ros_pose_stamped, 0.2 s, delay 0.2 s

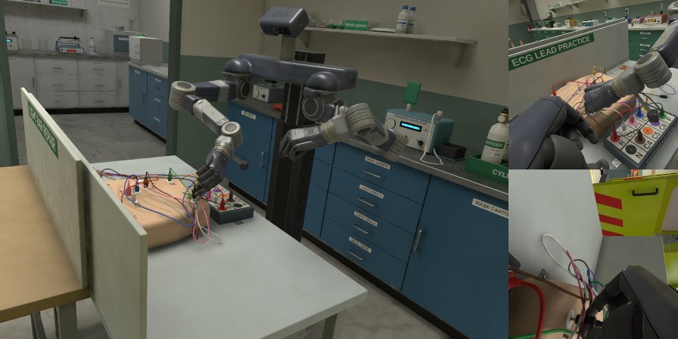R 587 121 116, 65 -32 -69, 49 87 5, 1, tips 14 35 124, 16 58 125, 6 45 62, -10 43 56, -22 42 50. L 416 324 259, -18 -50 -85, -75 63 -21, 11, tips 15 -28 125, 15 -65 126, 7 -43 74, -10 -41 66, -21 -39 60. Base. Camera 1359 940 590, -74 -58 -33, -64 76 10
right_pose: {position: {x: 0.5874, y: 0.1212, z: 0.1162}, orientation: {x: 0.246, y: 0.886, z: -0.076, w: 0.386}}
right_gripper: {position: 0.0012}
right_thumb: {thumb_x: 0.0138, thumb_y: 0.0353, thumb_z: 0.1241}
right_index: {index_x: 0.0158, index_y: 0.0580, index_z: 0.1253}
right_middle: {middle_x: 0.0065, middle_y: 0.0449, middle_z: 0.0624}
right_ring: {ring_x: -0.0100, ring_y: 0.0428, ring_z: 0.0558}
right_little: {little_x: -0.0220, little_y: 0.0421, little_z: 0.0504}
left_pose: {position: {x: 0.4155, y: 0.3245, z: 0.2589}, orientation: {x: 0.381, y: -0.883, z: 0.200, w: 0.190}}
left_gripper: {position: 0.0108}
left_thumb: {thumb_x: 0.0148, thumb_y: -0.0284, thumb_z: 0.1246}
left_index: {index_x: 0.0150, index_y: -0.0652, index_z: 0.1256}
left_middle: {middle_x: 0.0066, middle_y: -0.0433, middle_z: 0.0739}
left_ring: {ring_x: -0.0099, ring_y: -0.0407, ring_z: 0.0662}
left_little: {little_x: -0.0211, little_y: -0.0392, little_z: 0.0595}
base: {forward: 0.0000, left: 0.0000, turn_left: 0.000}

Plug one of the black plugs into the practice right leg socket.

right_pose: {position: {x: 0.5861, y: 0.1187, z: 0.1015}, orientation: {x: 0.258, y: 0.882, z: -0.044, w: 0.392}}
right_gripper: {position: 0.0000}
right_thumb: {thumb_x: 0.0181, thumb_y: 0.0601, thumb_z: 0.1138}
right_index: {index_x: 0.0206, index_y: 0.0332, index_z: 0.1135}
right_ring: {ring_x: -0.0101, ring_y: 0.0430, ring_z: 0.0557}
right_little: {little_x: -0.0217, little_y: 0.0421, little_z: 0.0503}
left_pose: {position: {x: 0.4157, y: 0.3244, z: 0.2589}, orientation: {x: 0.381, y: -0.882, z: 0.200, w: 0.190}}
left_gripper: {position: 0.0112}
left_thumb: {thumb_x: 0.0151, thumb_y: -0.0290, thumb_z: 0.1246}
left_index: {index_x: 0.0148, index_y: -0.0649, index_z: 0.1257}
left_middle: {middle_x: 0.0065, middle_y: -0.0433, middle_z: 0.0740}
left_ring: {ring_x: -0.0099, ring_y: -0.0408, ring_z: 0.0657}
left_little: {little_x: -0.0217, little_y: -0.0389, little_z: 0.0596}
